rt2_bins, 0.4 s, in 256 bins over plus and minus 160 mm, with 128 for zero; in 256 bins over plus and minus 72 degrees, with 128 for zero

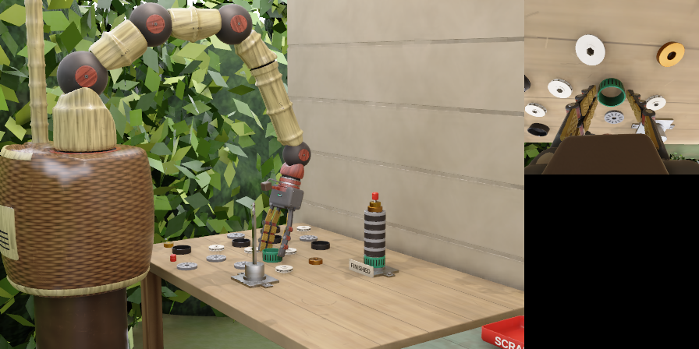R 539 -127 37, -31 -3 -95, 8 -100 0, 63. Base. Camera -653 -1913 581, 54 83 -15, 84 -54 -1

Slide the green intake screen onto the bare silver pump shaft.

0 128 128 131 128 128 128 150 128 128 128
